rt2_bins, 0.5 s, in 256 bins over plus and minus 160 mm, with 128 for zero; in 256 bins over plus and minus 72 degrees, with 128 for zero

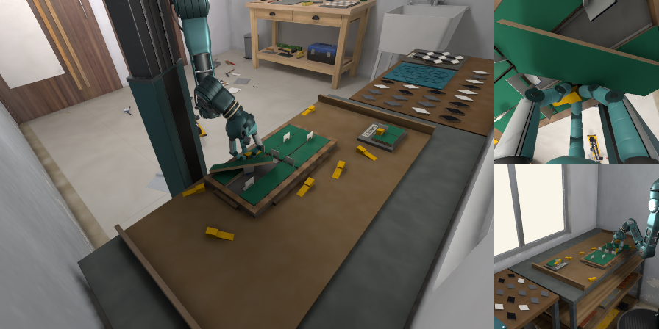R 300 -221 55, 8 5 -100, -100 1 -8, 15, tips 0 -18 153, 11 6 151, -14 8 151. Base. Camera 521 -842 563, -26 72 -64, 96 28 -7

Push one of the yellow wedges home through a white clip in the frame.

0 131 136 127 130 125 125 255 128 128 128 128 128 128 128 128 128 128 128 128
